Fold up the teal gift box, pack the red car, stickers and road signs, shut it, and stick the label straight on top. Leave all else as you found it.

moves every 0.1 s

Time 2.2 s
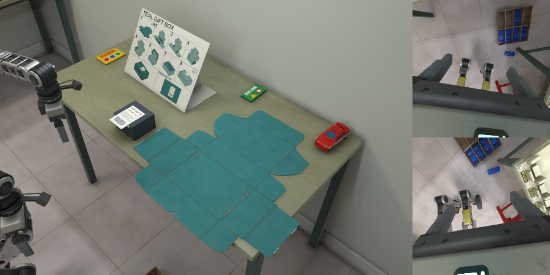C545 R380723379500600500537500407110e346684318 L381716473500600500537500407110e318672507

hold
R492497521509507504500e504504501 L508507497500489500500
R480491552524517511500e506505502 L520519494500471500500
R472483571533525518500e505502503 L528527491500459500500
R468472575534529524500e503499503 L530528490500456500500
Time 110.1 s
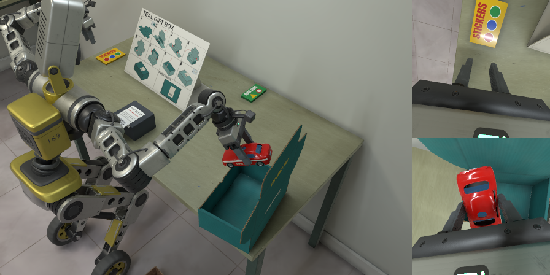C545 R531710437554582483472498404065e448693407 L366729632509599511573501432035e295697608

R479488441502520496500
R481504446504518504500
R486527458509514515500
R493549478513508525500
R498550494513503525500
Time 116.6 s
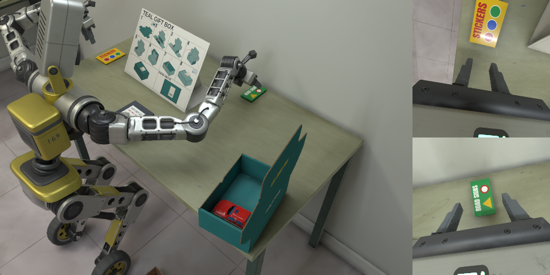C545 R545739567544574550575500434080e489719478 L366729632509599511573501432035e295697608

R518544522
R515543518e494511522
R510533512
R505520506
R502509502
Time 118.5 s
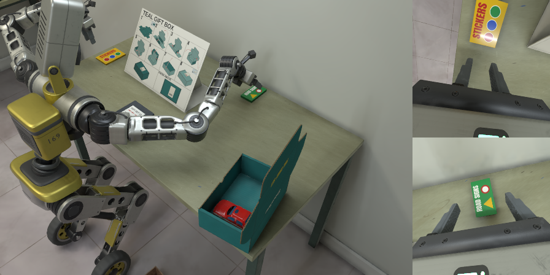C545 R544738567545574550574500432092e489719478 L366729632509599511573501432035e295697608

hold
hold
hold
R509516509
R517533519
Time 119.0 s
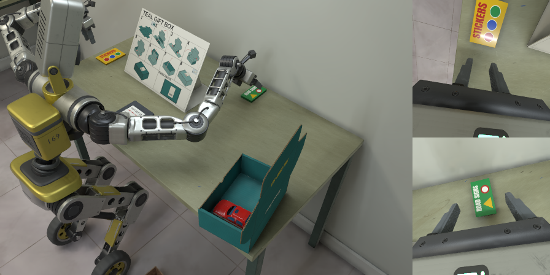C545 R546741569545574549574501432092e489719478 L366729632509599511574501432035e295697608

R518545522e495510524
R515543517e495510521
R510532510e496510515
R505520506
R502509503
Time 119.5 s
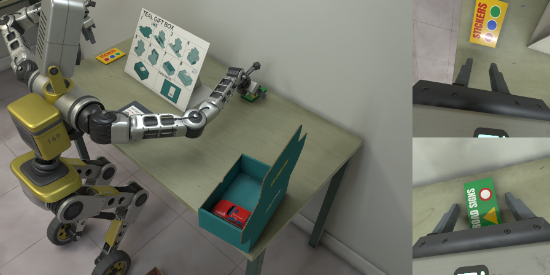C545 R551758575545574549574500432092e487724488 L366729632509599511574501432035e295697608

R501503501
hold
hold
R500500500500499500464
hold
R501500500500500500500
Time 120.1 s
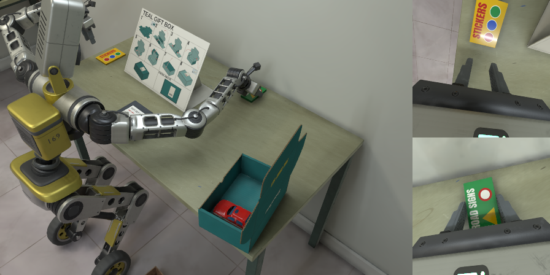C545 R552758575544574550574500433059e487724488 L366729632509599511574501432035e295697608

hold
hold
hold
R499486497500501501500
R499460492500503502500
R497445478501508505500
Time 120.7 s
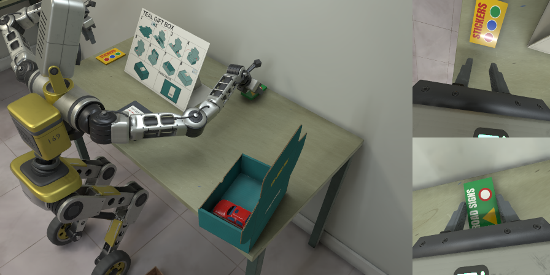C545 R551751574544575549573502432058e488721488 L366729632509599511573501432035e295697608

R495451461502515509500
R493464447502521512500
R492474440503523515500
R491479436503524516500e502491460
R491481435502525516500e500488461
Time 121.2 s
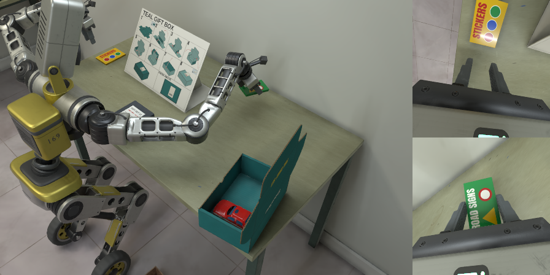C545 R547732547542583537542518411058e490715470 L366729632509599511573501432035e295697608

R491481435503525514500
R492483435504524511500
R493484434506521504500
R494485434508519494500
R495488433509517486500
